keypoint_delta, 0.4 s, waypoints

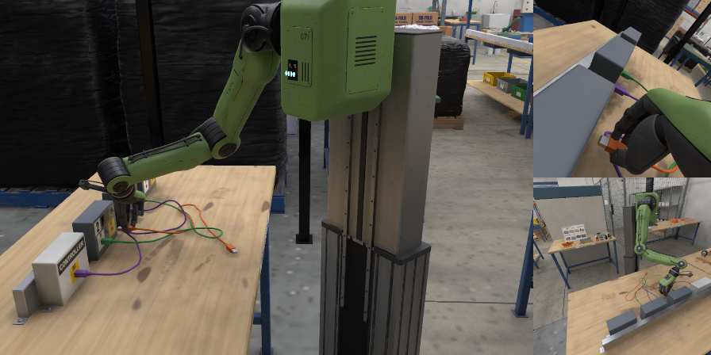R -393 596 1250, -9 100 4, 12 -3 99, 10, tips 16 33 124, 25 57 126, 7 59 125, -10 43 55. Base. Camera 645, -1 35 94, 100 2 0

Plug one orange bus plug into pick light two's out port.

R496500500501500510499500490t505528488i496485494m499488494r500500500 B500500499
